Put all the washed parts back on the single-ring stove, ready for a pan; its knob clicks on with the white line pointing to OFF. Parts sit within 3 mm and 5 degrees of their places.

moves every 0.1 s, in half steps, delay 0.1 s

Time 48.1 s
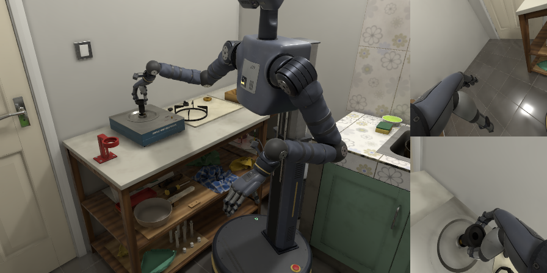C526 R409636650498600501422498563053t516511624i524579625m506579625r490543556l478542551e500612667 L527663459500600500593500536096t515512623i521394624m504394625r487393622l472396602e616637503

R500512500500500498500
R498526502
R498530502
R500528502
R502528500t500516499
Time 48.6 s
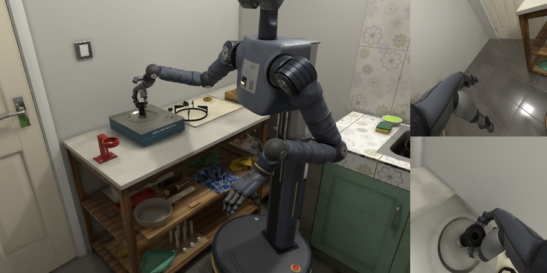C526 R409643650499600501422499563053t516511624i524579625m506579625r490543556l478542551e501614666 L527663459500600500593500536096t515512623i521394624m504394625r487393622l472396602e616637503

R502528500
R500526500
R500524500
R500522498
R502518498
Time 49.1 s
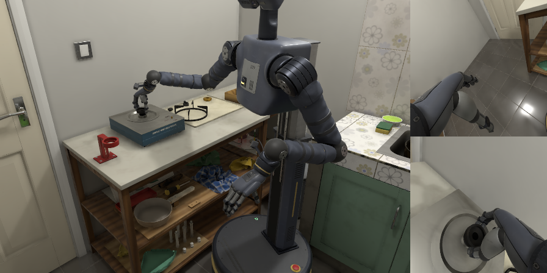C526 R409650650499600501422499563053t516511625i524579625m506579625r490543556l478542551e503617665 L527663459500600500593500536096t515512623i521394624m504394625r487393622l472396602e616637503

R502508500
hold
hold
hold
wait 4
Rt499516498
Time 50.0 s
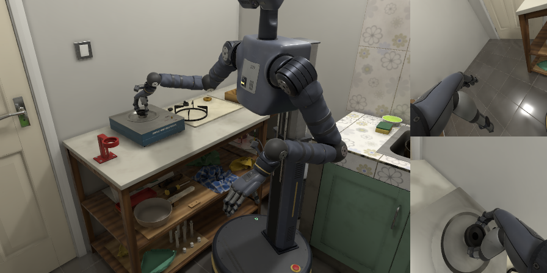C526 R409652650499600501422499563053t516511625i524579625m506579625r490543556l478542551e503617665 L527663459500600500593500536096t515512623i521394624m504394625r487393622l472396602e616637503

hold
hold
Rt500508500i500496500m500496500
R500500498t501500500i500501500m500499500
Rt501499500i500502500m500501500
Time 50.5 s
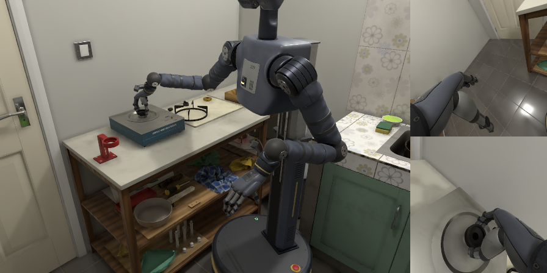C526 R409652650499600501422499563054t514510625i524579625m506579626r490543556l478542551e503617665 L527663459500600500593500536096t515512623i521394624m504394625r487393622l472396602e616637503

Rt501498500i500503500m500503500
R502500500t500497500i500504500m500504500
R502496500t500493500i500508500m500509500r500499502l500499501
R504480504t500486500i500515500m500516500r500500504l501497503e497486510
R507464511t500490500r500499504l500499504
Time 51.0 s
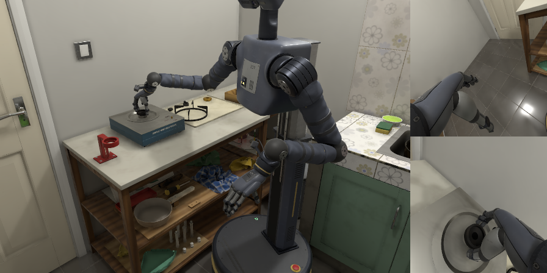C526 R409650650499600501422499563075t515501625i524591626m506591626r490542558l478540552e503616665 L527663459500600500593500536096t515512623i521394624m504394625r487393622l472396602e616637503

R528466536500504500500r500497504l500499503
R550476561500506502500r500498504l501499505
R563488576500506502500r500498503
R567496583500508500500r500500502l501500504
R567500585500508498500r500500502l500500502
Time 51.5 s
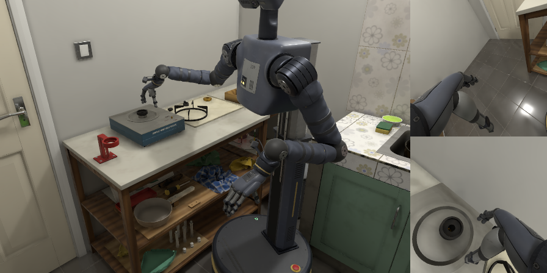C526 R422644667498600501426498567087t515496625i524597625m506598626r490540564l479539559e518613673 L527663459500600500593500536096t515512623i521394624m504394625r487393622l472396602e616637503

R565500584500508498500
R565500582500508500500r500500502
R567500583502508500500
R567500585502508500500e566498498
R565500584500506500500
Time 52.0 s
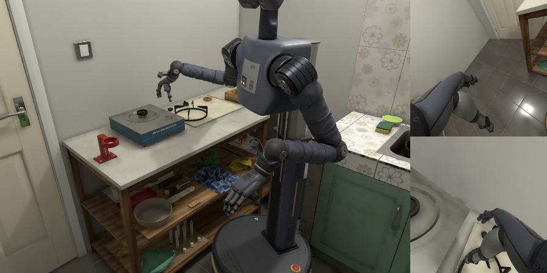C526 R439644687498600501430498571087t515496625i524597625m506598626r490540566l479539560e534616673 L527663459500600500593500536096t515512623i521394624m504394625r487393622l472396602e616637503

R567500585500506498500
R567500583500508498500
R565502582502508500500
R565506582502508500500
R565516582500508500500e538492497
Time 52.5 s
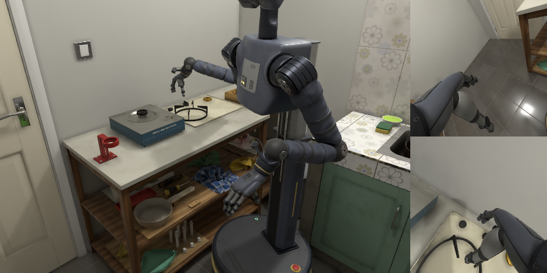C526 R457645711498600501435498576087t515496625i524597625m506598626r490540566l479539560e549615671 L527663459500600500593500536096t515512623i521394624m504394625r487393622l472396602e616636504

R565526582500508500500
R563530580502508500500
R563530580502508500500
R563530580500506500500
R563530578500506500500
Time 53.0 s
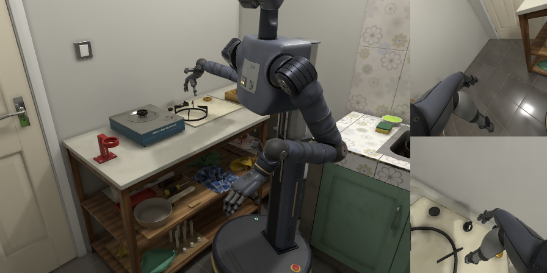C526 R475652733499600501440498580087t515496625i524597625m506598626r490540566l479539560e557614670 L527663459500600500593500536096t515512623i521394624m504394625r487393622l472396602e616637504

R563530580502508500500
R563530580502508500500
R561528576500508500500
R557526572500506498500
R548522561502506498500
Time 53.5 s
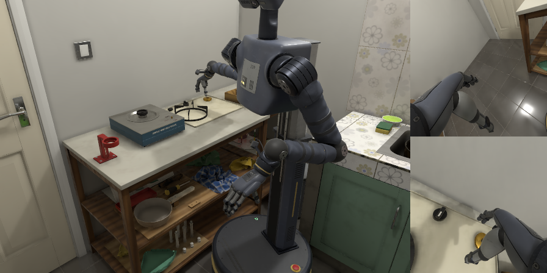C526 R494661756499600501446499584087t515496625i524597625m506598626r490540566l479539560e556610672 L527663459500600500593500536096t515512623i521394624m504394625r487393622l472396602e616637503

R539518549
R526512534
R517506519500502500500
R507502509
hold
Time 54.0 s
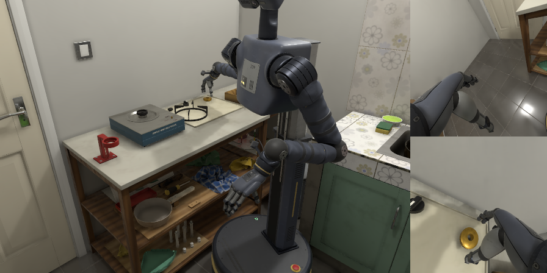C526 R500664765499600501448499586087t515496625i524597625m506598626r490540566l479539560e553608675 L527663459500600500593500536096t515512623i521394624m504394625r487393622l472396602e616637503

hold
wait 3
R500512500t500503500i500496500m500497500
R500524500t500504500i500495500m500496500
R498528502t500504500i500495500m500496500
R498528500t500504500i500495500m500496500
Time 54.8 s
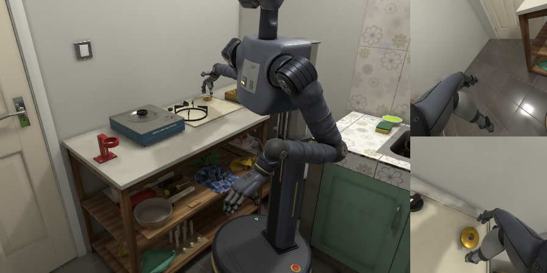C526 R501666765499600501448498586081t515498625i524594625m506596626r490540566l479539560e552609675 L527663459500600500593500536096t515512623i521394624m504394625r487393622l472396602e616637504

R498524500t500504500i500495500m500496500
R500522500t500503500i500495500m500496500
R500516500t500503500i500495500m500496500
R500514500t500503500i500495500m500495500
Rt500503500i500495500m500495500
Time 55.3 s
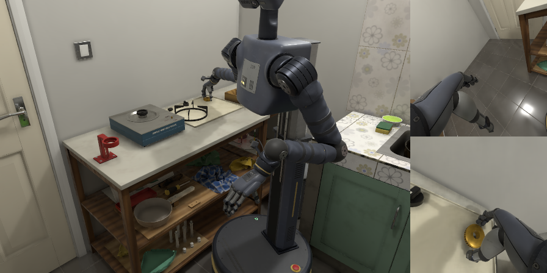C526 R500673765499600501448499586069t515504625i524586625m506590626r490540566l479539560e549611674 L527663459500600500593500536096t515512623i521394624m504394625r487393622l472396602e616637504

Rt500503500i500495500m500495500
Rt500504500i500495500m501495500
Ri500495500m501495500
Rt500504500i500495500m500495500
Rt500499500i499500500m500494500
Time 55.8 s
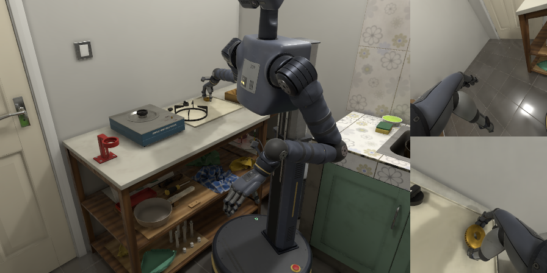C526 R500674765499600501448499586056t515508625i524579625m507581626r490540566l479539560e548611674 L527663459500600500593500536096t515512623i521394624m504394625r487393622l472396602e616637504

Ri500501500m500494500
Rt500502500i500498500m500499499
Rt500510500i500495500m500498499r500501498l500501499
Rt500516499i499493499m500496498r500500497l501500497
Rt500516499i499493499m500493499r500500497l501500497
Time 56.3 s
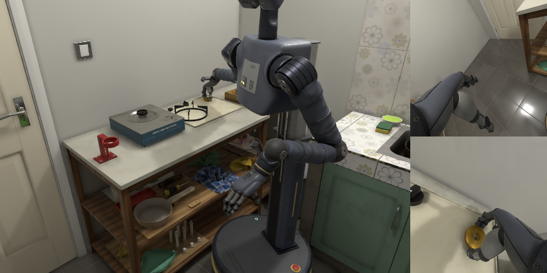C526 R500674765499600501448499586054t515508625i524577626m506578625r490540566l479539559e548611674 L527663459500600500593500536096t515512623i521394624m504394625r487393622l472396602e616637504

Rt501516498i499491498m500492498r500500497l501500497
Rr500500497l501500497
Rr500500497
R500496500i499492499r500500497l500500498
R500478500
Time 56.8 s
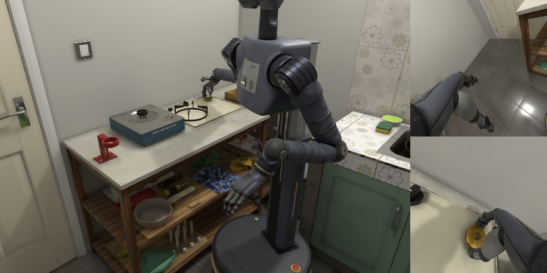C526 R500674765499600501448499586052t515509624i524576625m507577625r490540561l480539555e548611674 L527663459500600500593500536096t515512623i521394624m504394625r487393622l472396602e616637503

R500458500r500501497l500501498
R500436498
R500418496
R493412489500498500500r499501499l500501499
R483418479500496500500e518490499
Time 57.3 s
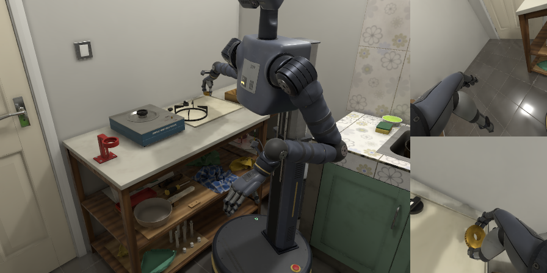C526 R500658765499600501448498586052t515509624i524577625m507577625r491541557l479540552e555606675 L527663459500600500593500536096t515512623i521394624m504394625r487393622l472396602e616637503

R469432460500494500500e512506493
R454450441500490500500r500502499l500501499e515508491
R445466428500488500500
R441480422500486500500
R437490420498486500500
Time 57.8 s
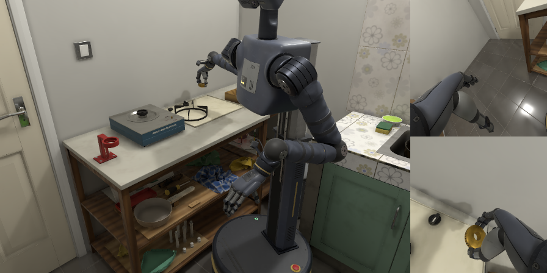C526 R490644752499600502442498582052t515510624i524577625m507577625r490543556l478542551e558608673 L527663459500600500593500536096t515512623i521394624m504394625r487393622l472396602e616637504

R437496420498486500500
R435498418498486500500
R435500418498484500500
R435498418500484502500
R435498418500486502500
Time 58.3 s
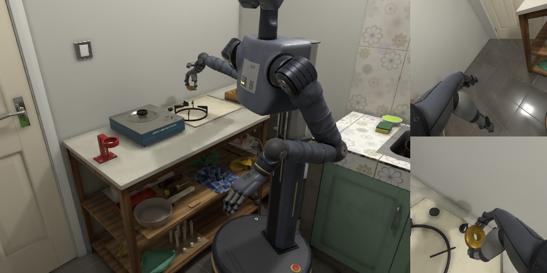C526 R471643728499600501430498572052t515510624i524577625m507577625r490543556l478542551e556612671 L527663459500600500593500536096t515512623i521394624m504394625r487393622l472396602e616637504

R435498416498486500500
R435500418498486500500e474502506
R435500418500486500500e471500508
R437498418500484500500
R437498418500484500500
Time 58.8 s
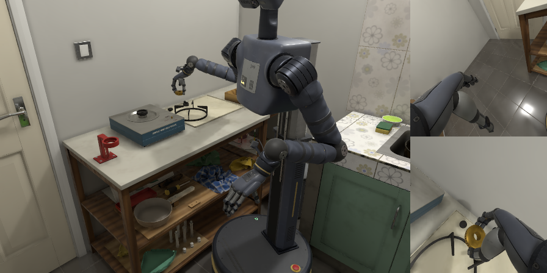C526 R453643705499600502422498562052t515510624i524577625m507577625r490543556l478542551e548614672 L527663459500600500593500536096t515512623i521394624m504394625r487393622l472396602e616637504

R435498418500486500500
R435498418498486500500
R435498418498486500500
R435498418500486502500e443490510
R437498416500486502500
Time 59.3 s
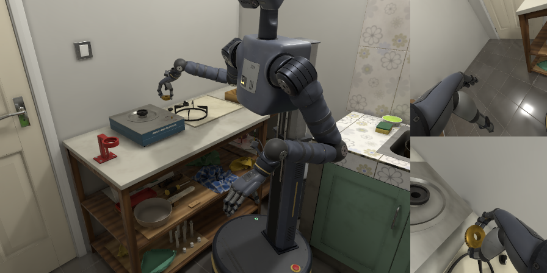C526 R437643685499600501414499552052t515510624i524577625m507577625r490543556l478542551e537614674 L527663459500600500593500536096t515512623i521394624m504394625r487393622l472396602e616637504

R437498418500484500500
R437498418498484500500
R439500420498486500500
R443500426500488500500
R450498439500490502500
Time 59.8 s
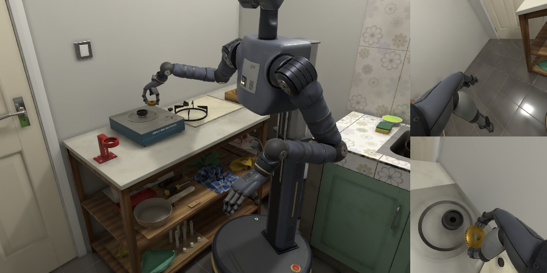C526 R417643660499600501408499538052t515510624i524577625m507577625r490543556l478542551e515609675 L527663459500600500593500536096t515512623i521394624m504394625r487393622l472396602e616637504

R461498451498492502500t502516499m499493499
R474498464498494502500
R485498479500496500500
R495498492500498500500
R498498498
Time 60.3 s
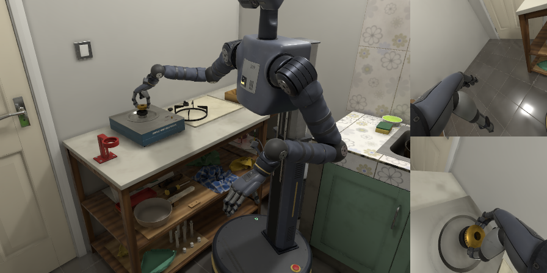C526 R409643650499600501406498533052t516510624i524577625m506577626r490543556l478542551e507609673 L527663459500600500593500536096t515512623i521394624m504394625r487393622l472396602e616637504

hold
hold
hold
R498512500
R494524500502500498500e494500498
R496524500
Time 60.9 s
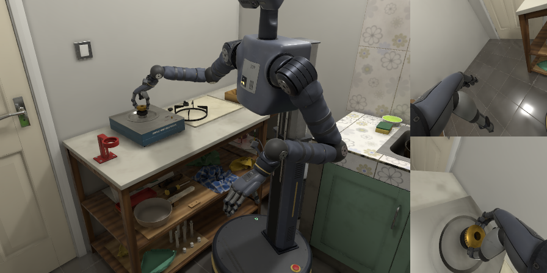C526 R409646650499600501405499533052t516510624i524577625m506577626r490543556l478542551e507609672 L527663459500600500593500536096t515512623i521394624m504394625r487393622l472396602e616637503

R498516500t500516499
R500510500
hold
hold
hold
